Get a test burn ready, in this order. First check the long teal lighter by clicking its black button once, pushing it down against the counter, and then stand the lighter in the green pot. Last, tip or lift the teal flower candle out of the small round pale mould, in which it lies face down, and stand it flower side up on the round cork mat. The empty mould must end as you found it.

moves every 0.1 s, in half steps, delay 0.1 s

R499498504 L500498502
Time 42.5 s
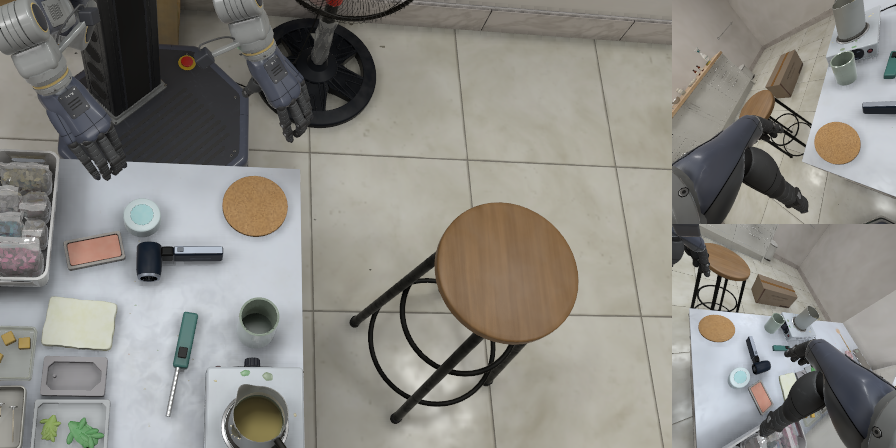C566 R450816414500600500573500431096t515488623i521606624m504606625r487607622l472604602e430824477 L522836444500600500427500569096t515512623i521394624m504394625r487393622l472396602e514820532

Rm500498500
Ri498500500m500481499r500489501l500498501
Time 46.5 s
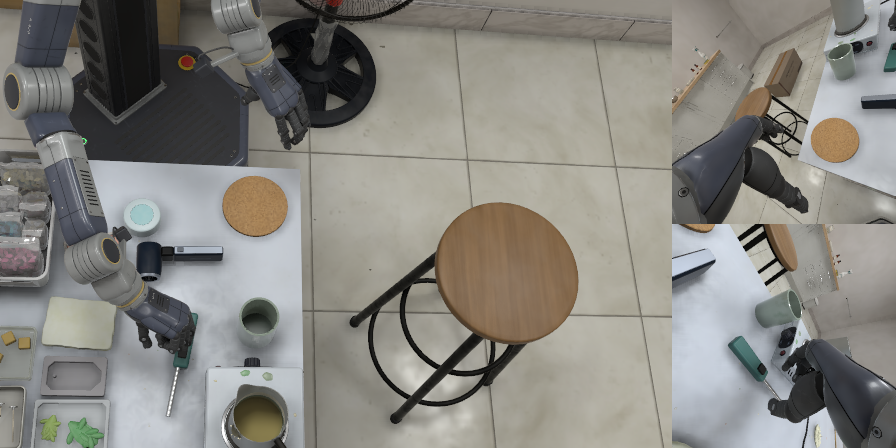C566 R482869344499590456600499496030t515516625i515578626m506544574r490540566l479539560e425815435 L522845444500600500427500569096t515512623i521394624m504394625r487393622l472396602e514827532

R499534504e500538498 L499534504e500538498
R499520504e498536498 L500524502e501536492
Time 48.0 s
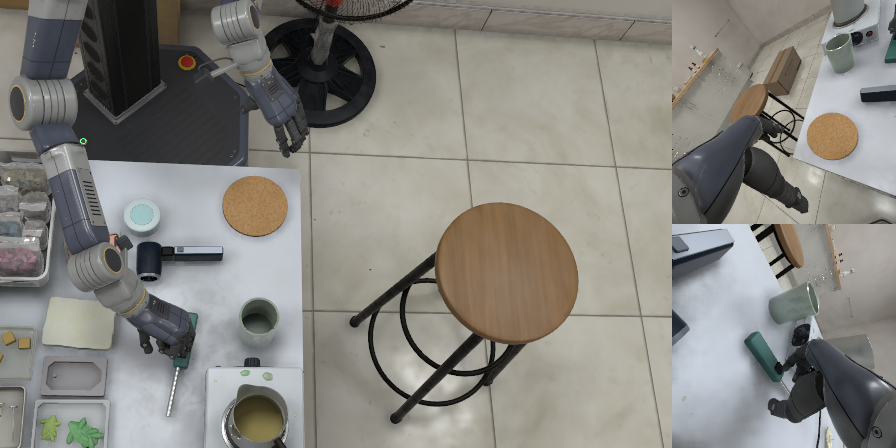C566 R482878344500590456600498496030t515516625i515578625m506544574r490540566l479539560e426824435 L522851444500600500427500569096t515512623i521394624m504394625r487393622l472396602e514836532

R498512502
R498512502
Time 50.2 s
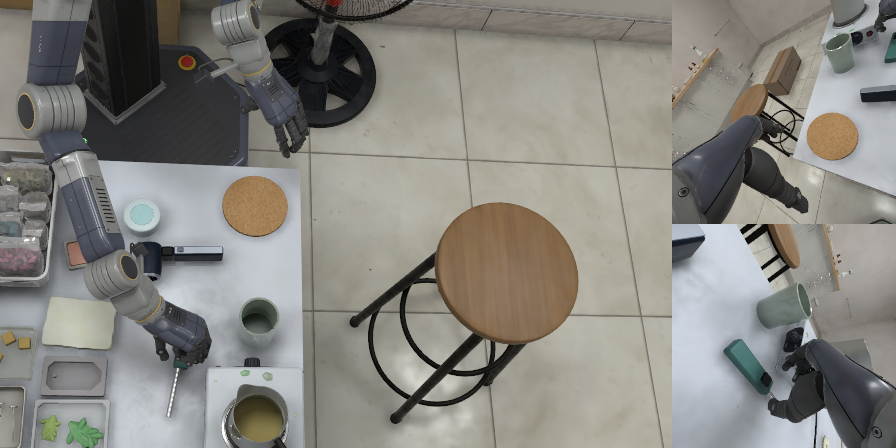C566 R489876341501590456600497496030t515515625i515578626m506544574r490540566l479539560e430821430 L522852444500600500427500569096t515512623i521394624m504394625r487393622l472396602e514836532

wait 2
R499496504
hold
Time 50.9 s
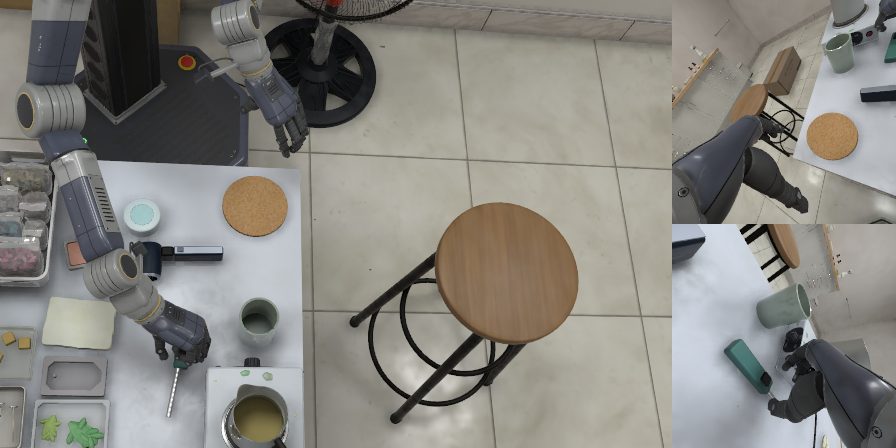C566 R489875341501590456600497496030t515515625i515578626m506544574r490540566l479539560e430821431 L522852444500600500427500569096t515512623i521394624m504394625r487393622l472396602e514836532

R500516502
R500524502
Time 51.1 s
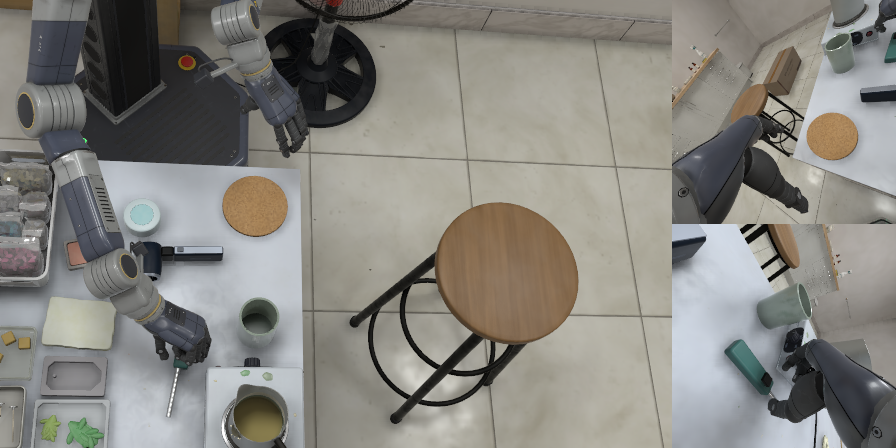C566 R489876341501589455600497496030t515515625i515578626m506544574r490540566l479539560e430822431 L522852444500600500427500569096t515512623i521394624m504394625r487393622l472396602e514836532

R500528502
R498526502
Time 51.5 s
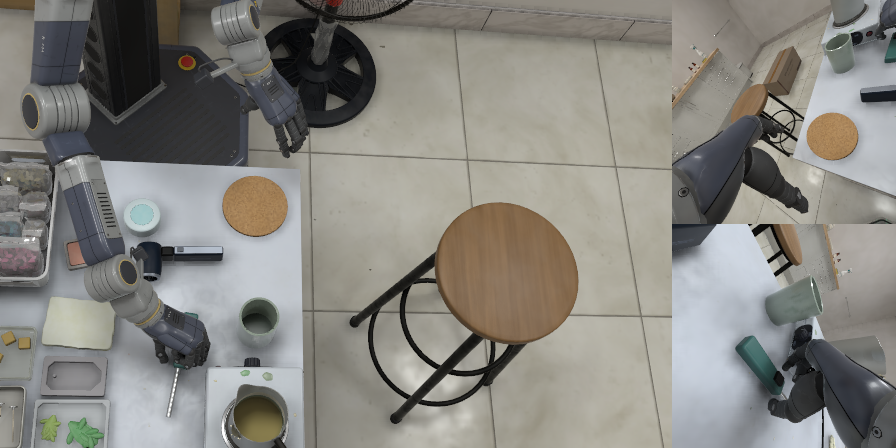C566 R489883341501589455600496495030t515515625i515578626m506544574r490540566l479539560e432822431 L522852444500600500427500569096t515512623i521394624m504394625r487393622l472396602e514836532

hold
R499498504
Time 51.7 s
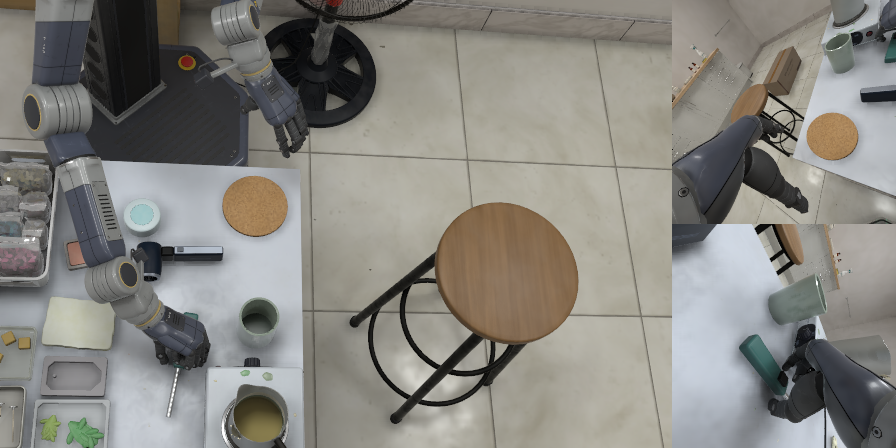C566 R489884341501589455600496496030t515515625i515578626m506544574r490540566l479539560e432822431 L522852444500600500427500569096t515512623i521394624m504394625r487393622l472396602e514836532

Rt500509500i500491500
Rt500512500i500487500
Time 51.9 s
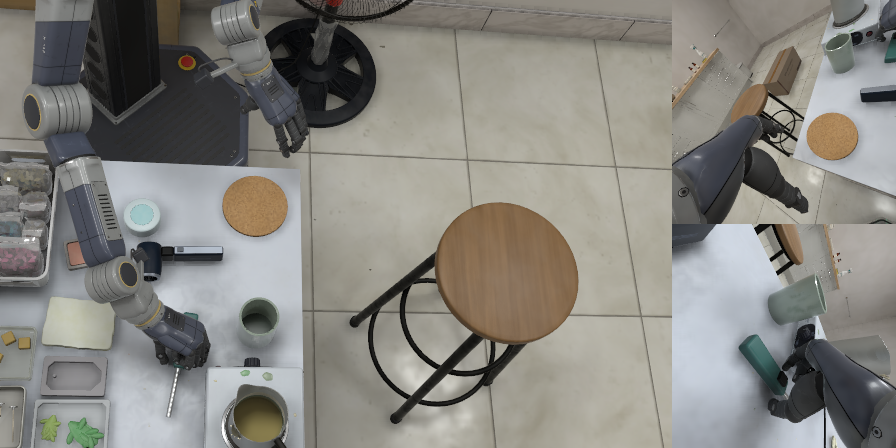C566 R489884341501589455600496495030t515516625i515578626m506544574r490540566l479539560e432822431 L522852444500600500427500569096t515512623i521394624m504394625r487393622l472396602e514836532

Rt500512500i500487500
Rt500510500
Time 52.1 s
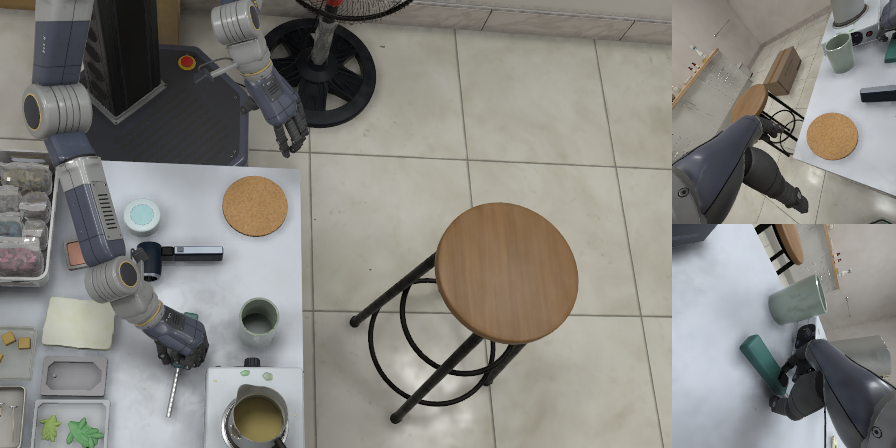C566 R489884341501589455600496495020t515522625i515571626m506544574r490540566l479539560e432822431 L522852444500600500427500569096t515512623i521394624m504394625r487393622l472396602e514836532

Rt500500499i500497499
Rt501501499i501496499m500500499r500500499l500500499
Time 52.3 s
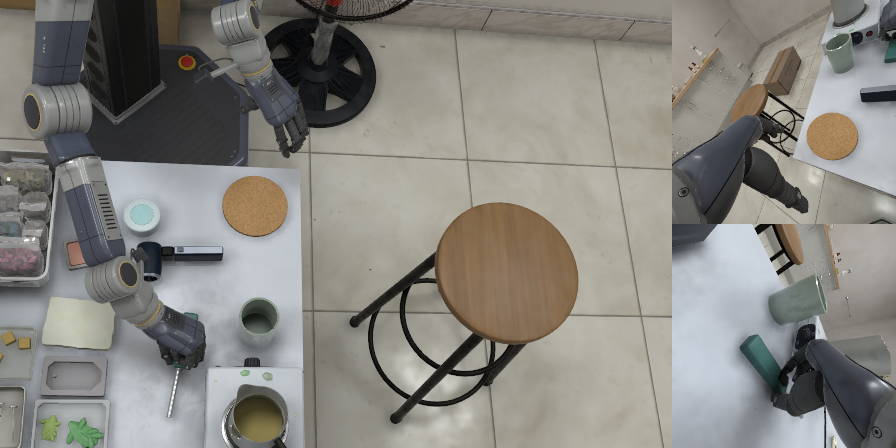C566 R489884341501589455600496495013t515527625i515567626m506544574r490540566l479539560e432822431 L522852444500600500427500569096t515512623i521394624m504394625r487393622l472396602e514836532

Rm500500498r500500498l500500498
Rt500503499
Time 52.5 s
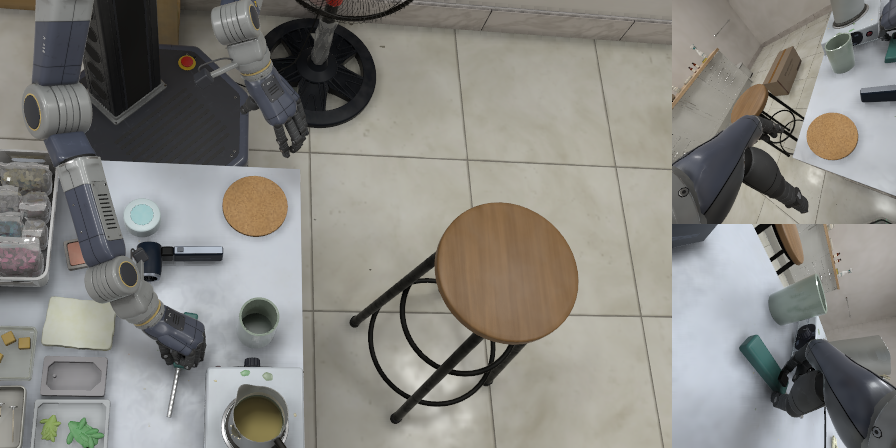C566 R489884341501589455600496495014t515525625i515566626m506544574r490540566l479539559e432822431 L522852444500600500427500569096t515512623i521394624m504394625r487393622l472396602e514836532

Rm500500498
hold
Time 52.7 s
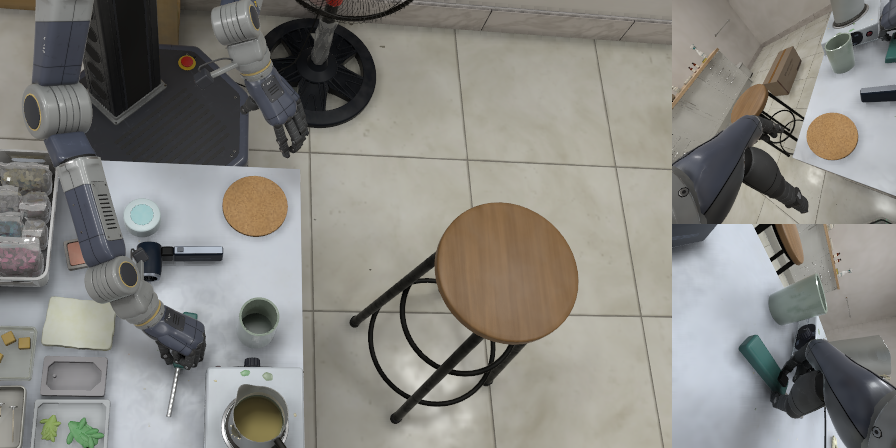C566 R489884341501589455600496495014t515525624i515566626m506544572r490540564l478539558e432822431 L522852444500600500427500569096t515512623i521394624m504394625r487393622l472396602e514836532

hold
R501488504
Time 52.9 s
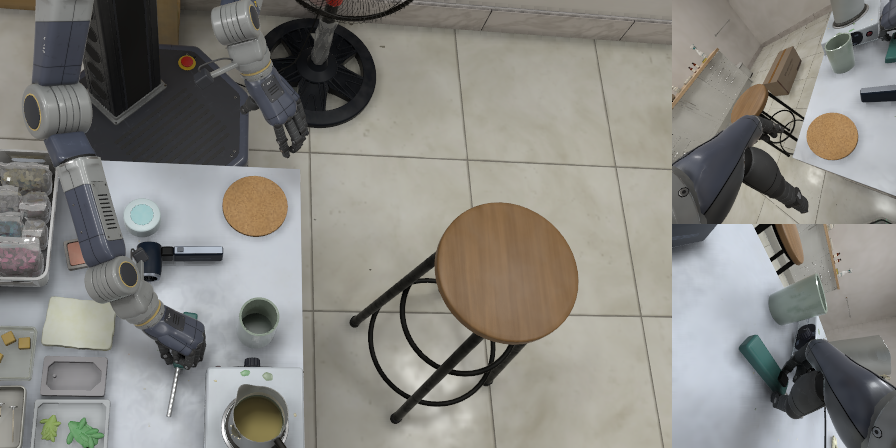C566 R489884341501589455600496495014t515525624i515566626m506544572r490540564l478539558e432822431 L522852444500600500427500569096t515512623i521394624m504394625r487393622l472396602e514836532

R501478508
R500466514
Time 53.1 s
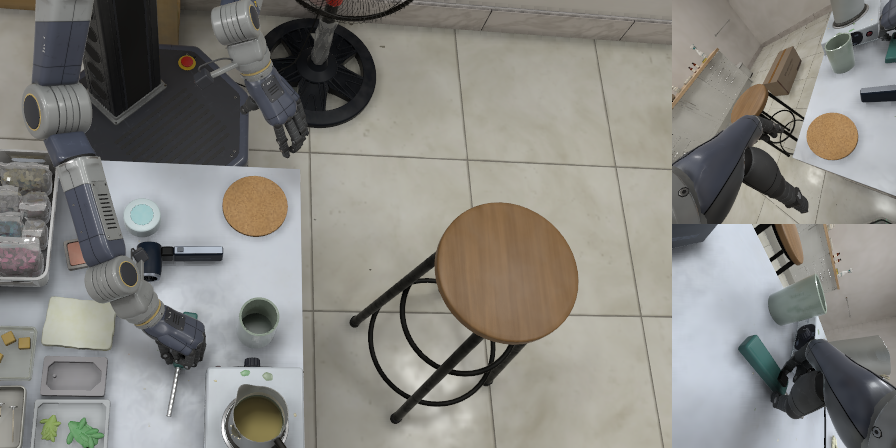C566 R489883341501589455600496495014t515525624i515566626m506544571r490540564l478539558e432822431 L522852444500600500427500569096t515512623i521394624m504394625r487393622l472396602e514836532

R503456521
R504452525
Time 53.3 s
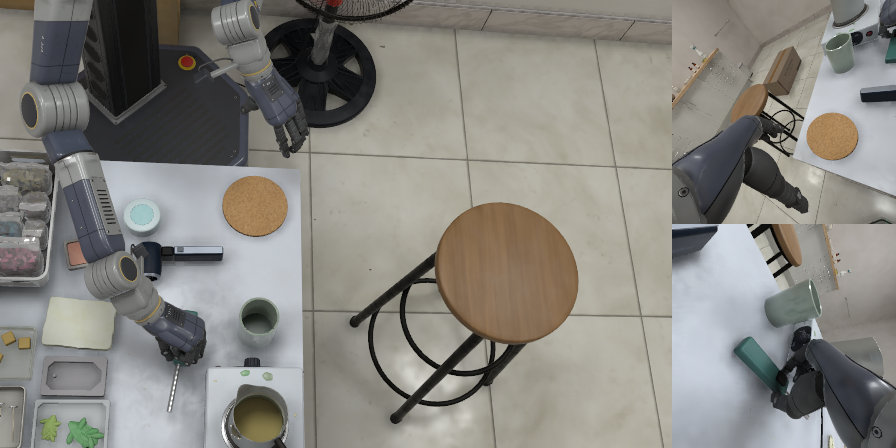C566 R489879343501589455600496495014t515525624i515566626m506544571r490540564l478539558e429824433 L522852444500600500427500569096t515512623i521394624m504394625r487393622l472396602e514836532

R504456525e482506511
R501466520e485502506
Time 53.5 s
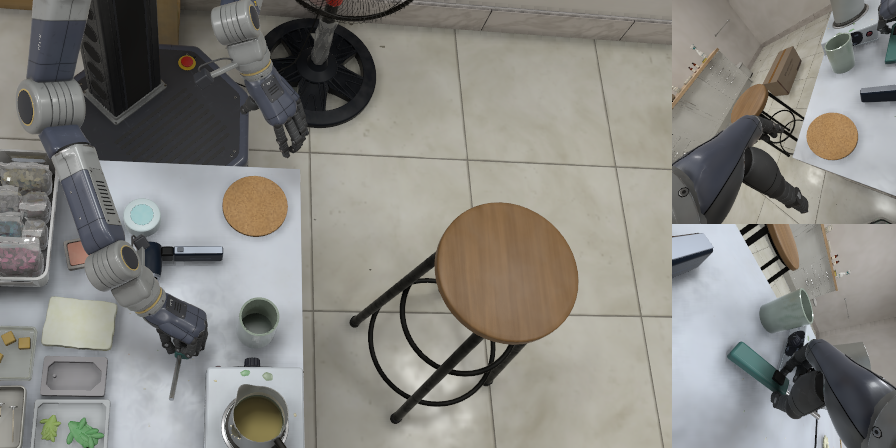C566 R490875345501589455600496495014t515526624i515566626m506544571r490540564l478539558e428824435 L522852444500600500427500569096t515512623i521394624m504394625r487393622l472396602e514836532

R502478516
hold
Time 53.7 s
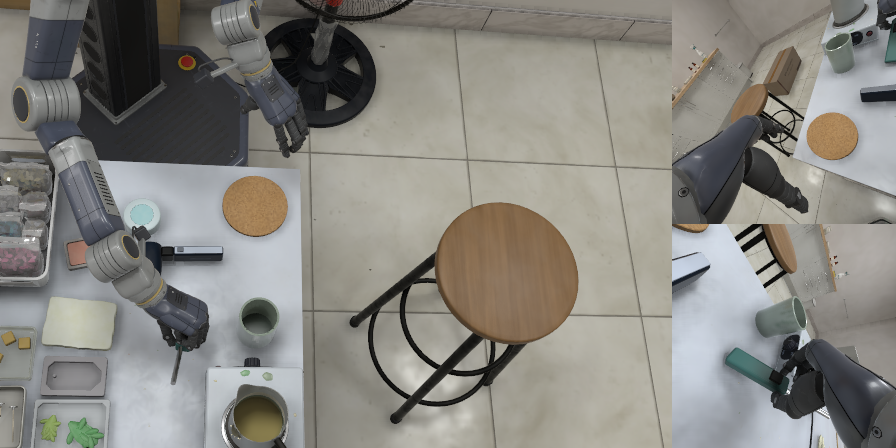C566 R490870347501589455600496495014t515526624i515566626m506544571r490540564l478539558e426825436 L522852444500600500427500569096t515512623i521394624m504394625r487393622l472396602e514836532

hold
hold
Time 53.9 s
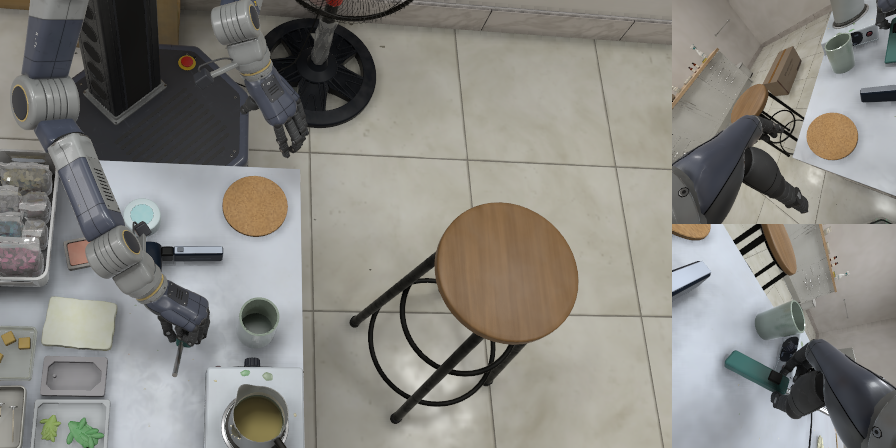C566 R490870348501589455600496495014t515526624i515566626m506544571r490540564l478539558e426825436 L522852444500600500427500569096t515512623i521394624m504394625r487393622l472396602e514836532

R500484502498498500500t501507499i500494498m500500499r500500498l501500499
R503468505494496497500t502509498i501491497m500500497r500500497l501501498
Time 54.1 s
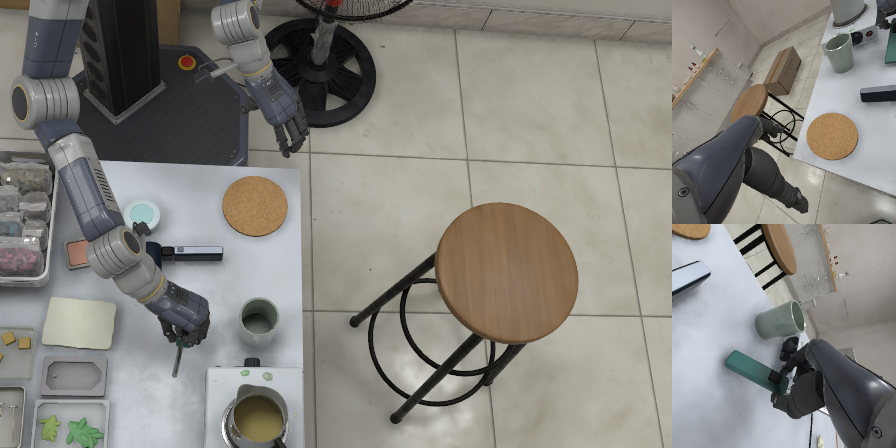C566 R490870348501589455600496495014t515526624i515566626m506544571r490540564l478539558e426825436 L522852444500600500427500569096t515512623i521394624m504394625r487393622l472396602e514836532

R509454507491490495500t502510498l501501498
R517442511489484492500t501510498i501492498m500500497r500500497l500500498
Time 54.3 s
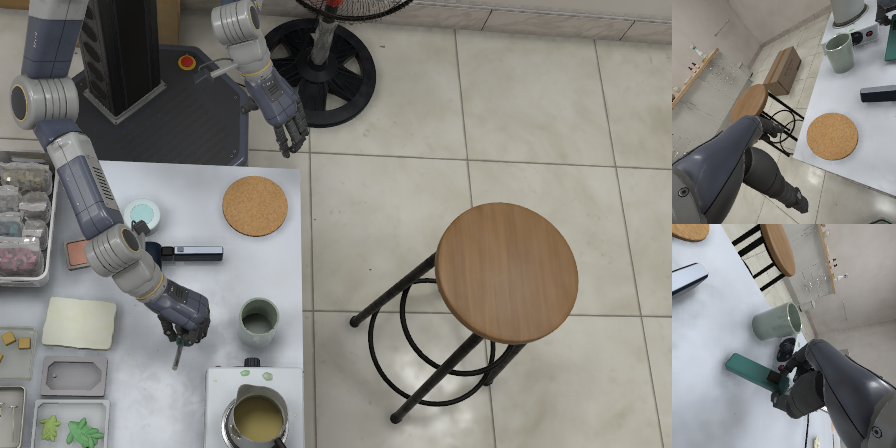C566 R491867348503588453600495497013t515526624i515565625m506544570r490540562l479540557e426825436 L522852444500600500427500569096t515512623i521394624m504394625r487393622l472396602e514836532

R529430510484480487500m500500497r500500497l500500498
R539424512480478485500t500509498m500500497l500500498
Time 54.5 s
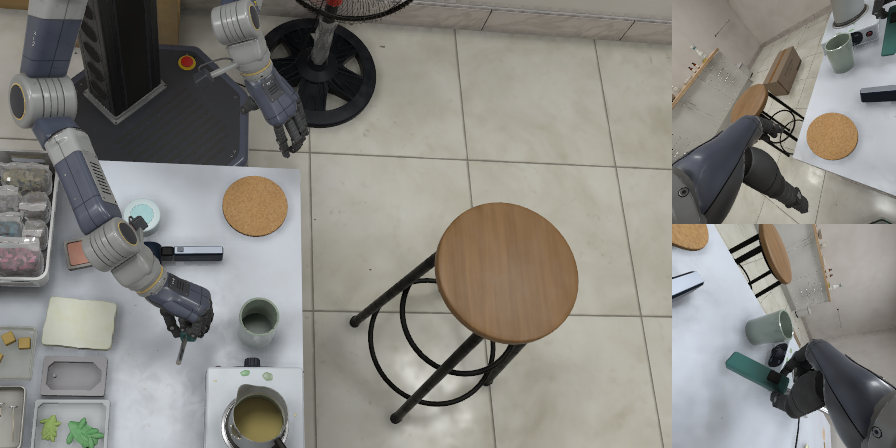C566 R493861349508586450600493503013t516526624i515565625m506544568r490540561l479540556e425825437 L522852444500600500427500569096t515512623i521394624m504394625r487393622l472396602e514836532

R544428515478478487500m500500497r500501497l500501498
R550434518473478490500
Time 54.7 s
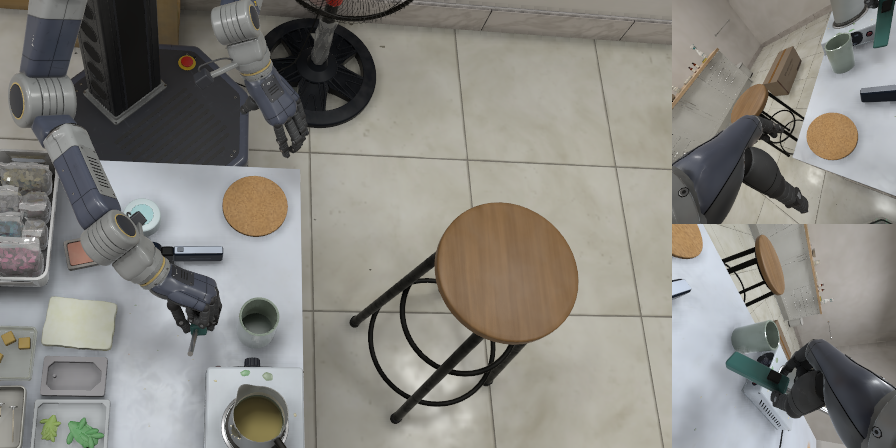C566 R499850350520580443598486515013t515527624i515565625m506544566r490540559l479540554e425826437 L522852444500600500427500569096t515512623i521394624m504394625r487393622l472396602e514836532

R552442518471478492500m500501498l500501498
R552448516470480496500m500501498r499501499l500501498
